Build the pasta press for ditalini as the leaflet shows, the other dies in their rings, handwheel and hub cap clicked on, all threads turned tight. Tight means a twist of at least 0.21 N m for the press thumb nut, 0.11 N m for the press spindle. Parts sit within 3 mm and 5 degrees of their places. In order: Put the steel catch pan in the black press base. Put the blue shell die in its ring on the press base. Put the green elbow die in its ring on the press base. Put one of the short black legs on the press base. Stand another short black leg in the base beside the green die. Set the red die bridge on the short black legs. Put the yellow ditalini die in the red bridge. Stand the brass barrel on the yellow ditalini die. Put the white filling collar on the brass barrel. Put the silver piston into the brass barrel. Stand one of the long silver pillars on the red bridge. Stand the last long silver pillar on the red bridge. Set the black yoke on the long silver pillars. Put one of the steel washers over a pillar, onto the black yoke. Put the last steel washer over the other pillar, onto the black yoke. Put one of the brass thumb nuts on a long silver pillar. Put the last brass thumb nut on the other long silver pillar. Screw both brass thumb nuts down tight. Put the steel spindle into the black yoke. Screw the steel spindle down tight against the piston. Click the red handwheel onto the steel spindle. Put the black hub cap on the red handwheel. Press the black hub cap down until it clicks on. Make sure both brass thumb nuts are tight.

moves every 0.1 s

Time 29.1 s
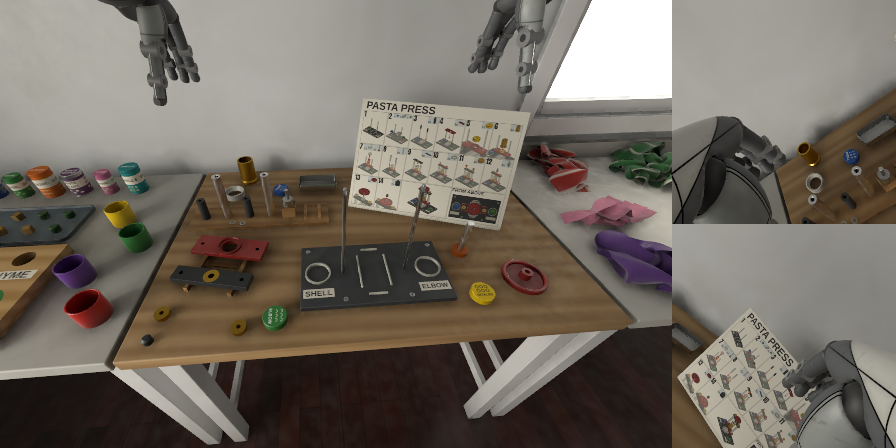C541 R564527372500600500490500600104t509490633i525612635m507613635r489613631e625527308 L438530369500600500510500401104t509510633i525388635m506387635r489387631e375519296 E494541

R499499499 L499499499
R499498499 L500498499
R500495498e499497502 L500495499e501497502
R500491498e499492501 L500491498e501493501
R500486498e499488501 L500487498e500489501
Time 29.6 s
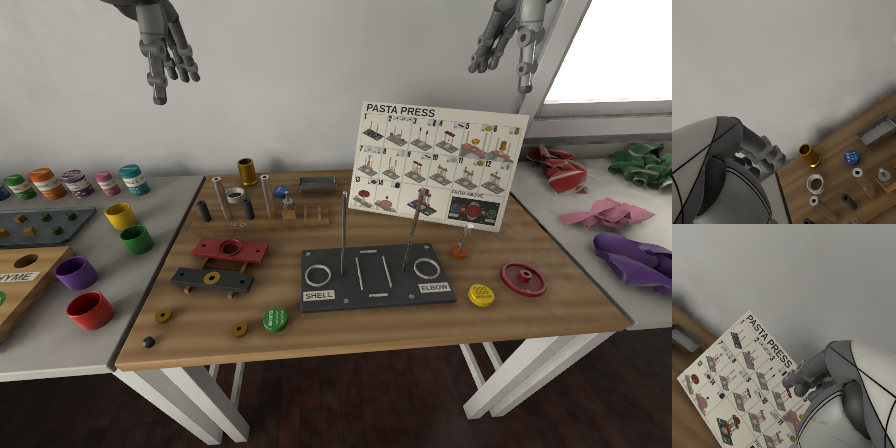C541 R564527371500600500490500600104t509490633i525612635m507613635r489613631e625527308 L438530369500600500510500401104t509510633i525388635m506387635r489387631e375519296 E494541

R499483498e498485502 L499483498e501485502
R499479499e498481502 L499479499e501481502
R499476499e498479502 L499477499e502480502
R500472499e497477503 L500473499e503478502
R500475498e498479502 L500475498e502479502
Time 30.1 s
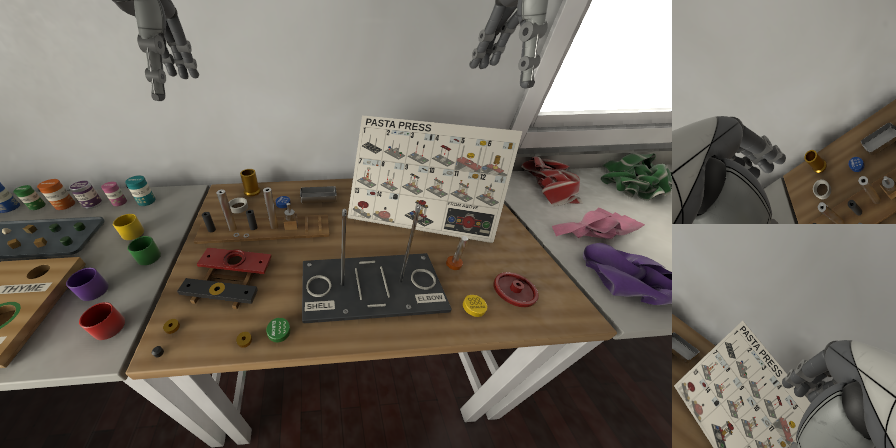C541 R564525372500600500490500600104t509490633i525612635m507613635r489613631e624527308 L438528370500600500510500401104t509510633i525388635m506387635r489387631e376519296 E494541

R499478498e498480502 L500477498e501480502
R499479499e499480502 L499479498e501481501
R499480499e499481502 L499480499e501481501
R500480499e499482502 L499480499e501482502
R500478499e499480502 L500478499e501480502
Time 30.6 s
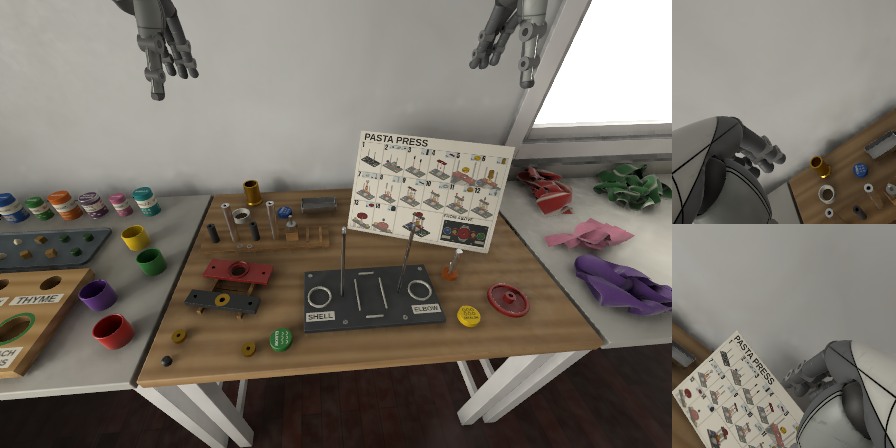C541 R564526372500600499490501600104t509490633i525612635m507613635r489613631e624528308 L438528369500600500510500401104t509510633i525388635m506387635r489387631e376519296 E494541

R500477498e499478502 L500477498e501479502
R499476498e499478501 L500477498e501479501
R499478498e498480502 L499478498e501480501
R499479498e498481502 L499479498e501481502
R499478499e498480502 L499478499e501481502
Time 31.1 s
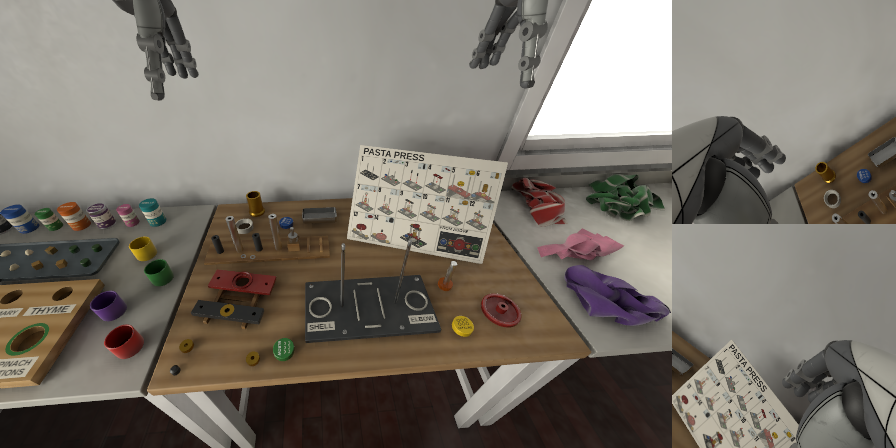C541 R564525371500600500490500600104t509490633i525612635m507613635r489613631e624527308 L438528369500600500510500401104t509510633i525388635m506387635r489387631e376519296 E494541

R500478499e498480502 L500479499e501481502
R500480498e499481502 L500480498e501481502
R499479498e499480502 L500478498e501480502
R499477499e498479502 L499477498e501479502
R499476499e498478502 L499477499e501479502
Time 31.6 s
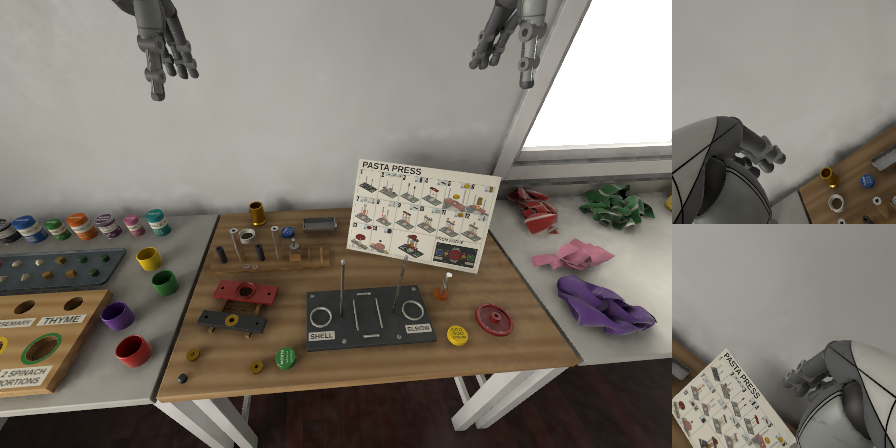C541 R564526372500600500490500600104t509490633i525612635m507613635r489613631e624528308 L438529369500600500510500401104t509510633i525388635m506387635r489387631e376519296 E494541

R500477498e499479502 L499477499e501479502
R500476498e498478502 L500476498e502478502
R500478498e498480502 L500478498e501480501
R499479498e498481502 L499480498e501482502
R499479499e498481502 L499479499e501482502
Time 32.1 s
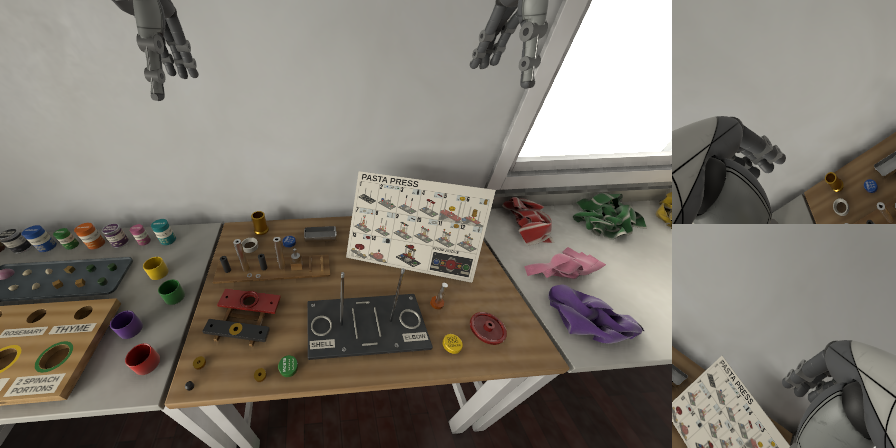C541 R564525371500600500490500600104t509490633i525612635m507613635r489613631e624527308 L438528369500600500510500401104t509510633i525388635m506387635r489387631e376519296 E494541

R499479499e498481502 L499480499e501481502
R499479498e499481502 L500479498e501481502
R499478498e499479502 L500478498e501480502
R500477498e499479502 L500477498e501479502
R500479498e499480501 L499479498e500480501
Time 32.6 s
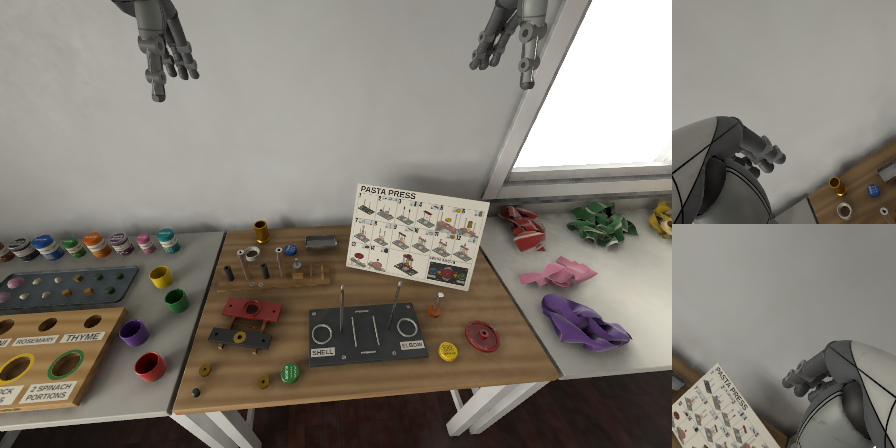C541 R564526371500600500490500600104t509490633i525612635m507613635r489613631e624528308 L438529369500600500510500401104t509510633i525388635m506387635r489387631e376519296 E494541

R499483498e500482501 L499483498e500482501
R499486499e500486501 L499487499e500487502
R499490499e499491502 L499491499e501492502
L500495499
hold
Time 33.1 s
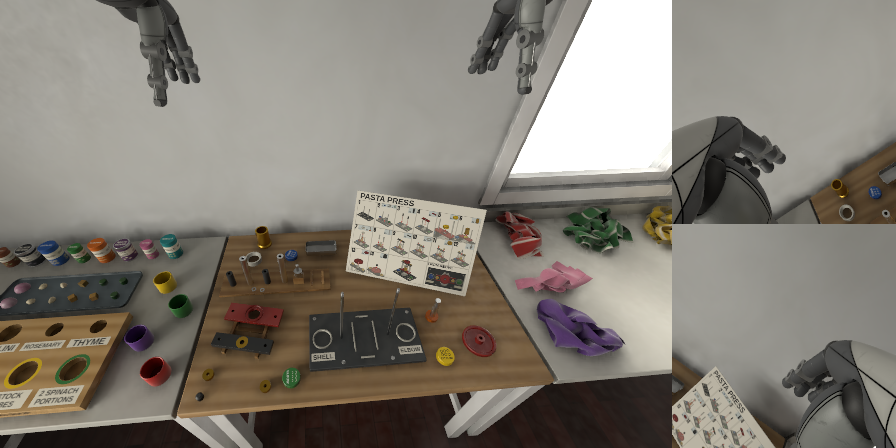C541 R564527371500600500490500600104t509490633i525612635m507613635r489613631e625527307 L438530369500600500510500401104t509510633i525388635m506387635r489387631e375519296 E494541

hold
hold
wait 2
R495500497500500503500
R489502497499500507500 L499499498
R482504496497500511500
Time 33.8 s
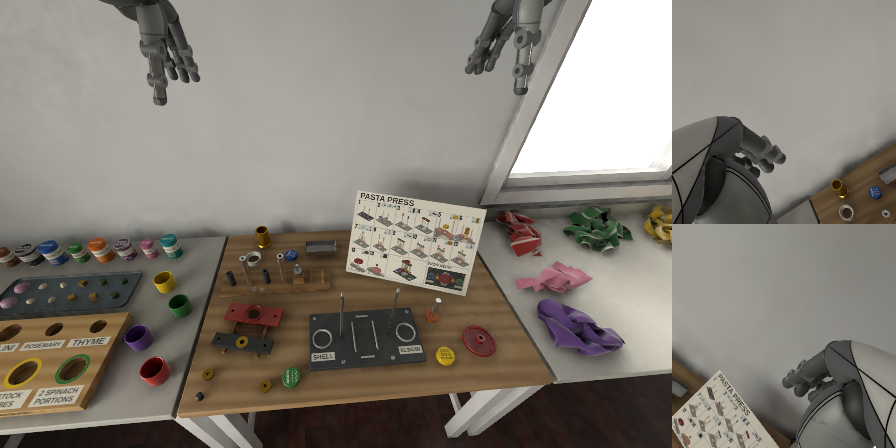C541 R562528371495600499490501600104t509490633i525612635m507613635r489613631e625528308 L438530369500600500510500401104t509510633i525388635m506387635r489387631e375519296 E494541

R476505494495500515500e498509505
R471505491494500519500e500511503
R466504488491501524500e500515504
R462501485487502529500e500521505
R460496482484504533500e500524505
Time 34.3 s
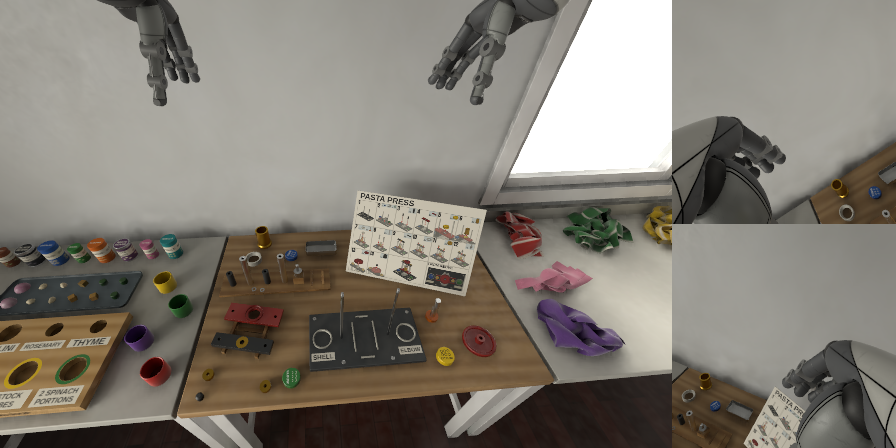C541 R544530366458590486489511599104t509490633i525612635m507613635r489613631e625535309 L438530369500600500510500401104t509510633i525388635m506387635r489387631e375519296 E494541

R461491480479505536500e500525504
R464484479473506539500e500527503
R469476479466506542500e500533503
R477468482459507544500e500534502
R489461489453507545500e501535499
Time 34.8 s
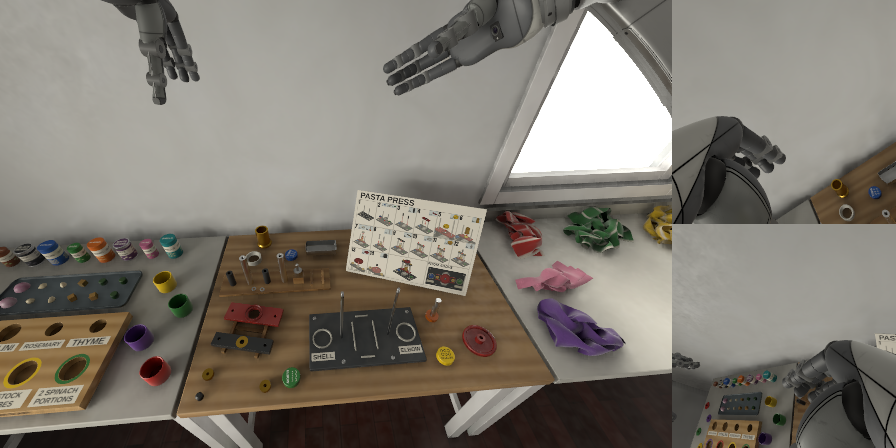C541 R524517355410524462479551583104t509490633i525612635m507613635r489613631e626549310 L438530369500600500510500401104t509510633i525388635m506387635r489387631e375519296 E494541

R503459498446506546500e501538497
R517458509439504546500e501543494
R531458519434500547500e500542493
R541460526434496549500e499540492
R546462530436492549500e497536493
